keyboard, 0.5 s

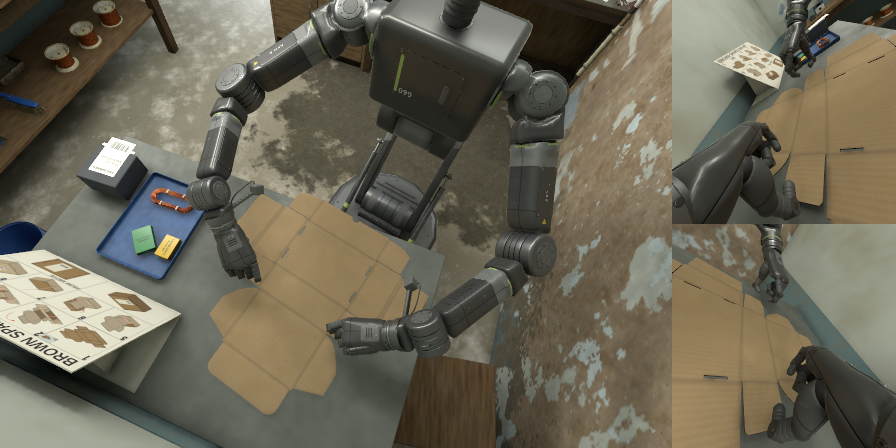R -176 857 260, 9 98 -17, 45 -20 -87, 28, tips 17 17 106, 16 77 108, 6 44 74, -10 40 66, -22 39 60. L 64 860 106, -20 98 1, 98 20 -4, 29, tips 16 -17 107, 16 -77 108, 6 -44 75, -10 -40 66, -22 -39 60. Base. Camera 900, 4 91 41, 100 -4 0

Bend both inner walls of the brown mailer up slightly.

R> a22 r7 w44 i1 q4 j1 L> d49 r7 s2 e4 l1 x1
